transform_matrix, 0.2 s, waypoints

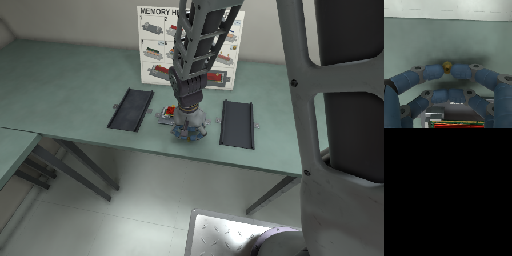R 617 274 16, -1 0 -100, -6 100 0, 7, tips 19 -12 131, 18 11 130, -18 6 130, -18 -6 130. Camera 272 203 546, 58 10 -81, 17 -98 0
matrix: -0.998 -0.058 -0.005 0.617 -0.058 0.998 -0.003 0.274 0.006 -0.003 -1.000 0.016; gripper: 0.007; thumb: 0.019 -0.012 0.131; index: 0.018 0.011 0.130; middle: -0.018 0.006 0.130; ring: -0.018 -0.006 0.130

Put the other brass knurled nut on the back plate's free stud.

matrix: -0.979 -0.205 -0.004 0.626 -0.205 0.979 -0.003 0.277 0.004 -0.002 -1.000 0.038; gripper: 0.000; thumb: 0.019 -0.007 0.128; index: 0.018 0.002 0.125; middle: -0.018 -0.002 0.126; ring: -0.018 0.003 0.126
